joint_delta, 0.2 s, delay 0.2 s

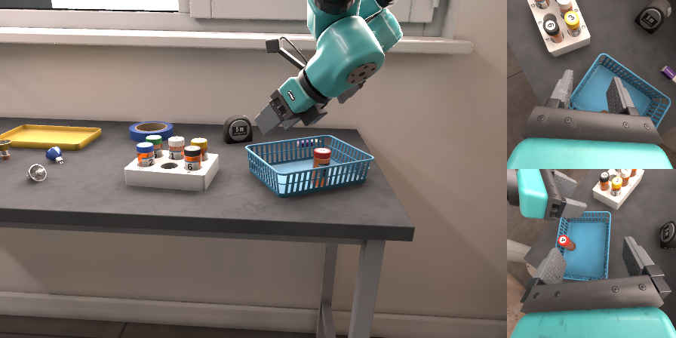R joints 5 55 61 37 74 68, 744 -189 169, -4 83 -56, 100 6 1, 94. L joints -26 58 84 95 -47 103, 702 -38 129, 66 27 -70, 31 -95 -6, 56. Camera 110 393 335, 77 -50 -38, -54 -84 2

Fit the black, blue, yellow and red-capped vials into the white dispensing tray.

R500500501500499500500 L458460614440662482500
